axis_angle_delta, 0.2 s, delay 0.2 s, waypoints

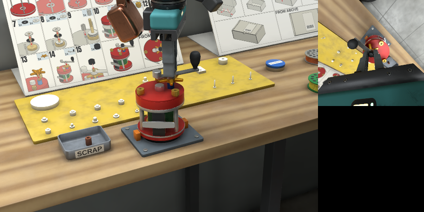R 577 279 144, 0 0 -100, -58 81 0, 17. Base. Camera -62 898 515, 66 -60 -45, -69 -73 -3

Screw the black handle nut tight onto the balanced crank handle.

position: 0.0 0.0 0.0; rotation: 0.00 0.00 1.00 28.8; gripper: 2.3
base: 0.0 0.0 0.0
